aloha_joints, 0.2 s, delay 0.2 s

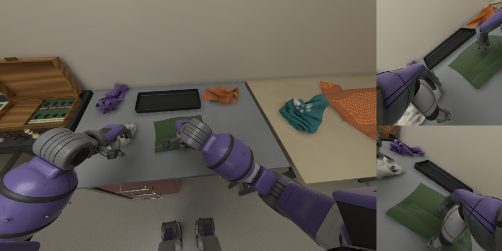R joints 40 18 -49 119 3 -87 49, 416 5 856, -1 10 -99, 99 12 0, 67, tips 15 5 124, 21 86 125, 4 88 125, -13 89 122. L joints 15 40 -8 139 25 -84 30, 380 216 903, 0 0 -100, -100 9 0, 60, tips 15 -9 125, 21 -84 126, 4 -84 126, -13 -85 122. Torso joints 465. Base. Head -5 55. Camera 143 -6 1341, 57 -5 -82, -9 -100 0
[0.269, 0.705, -0.139, 2.429, 0.429, -1.471, 0.519, 0.62, 0.015, -0.009, 0.125, 0.021, -0.084, 0.126, 0.004, -0.084, 0.126, -0.013, -0.085, 0.122, 0.696, 0.317, -0.857, 2.083, 0.045, -1.514, 0.859, 0.70, 0.015, 0.005, 0.124, 0.021, 0.086, 0.125, 0.004, 0.088, 0.125, -0.013, 0.089, 0.122, 0.465, 0.000, 0.000, 0.000, -0.086, 0.958]

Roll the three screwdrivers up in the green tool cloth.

[0.270, 0.704, -0.139, 2.429, 0.429, -1.471, 0.519, 0.62, 0.015, -0.009, 0.125, 0.021, -0.084, 0.126, 0.004, -0.084, 0.126, -0.013, -0.084, 0.122, 0.640, 0.338, -0.882, 2.058, -0.030, -1.404, 0.885, 0.64, 0.015, 0.009, 0.124, 0.021, 0.085, 0.125, 0.004, 0.085, 0.125, -0.013, 0.086, 0.122, 0.465, 0.000, 0.000, 0.000, -0.086, 0.958]
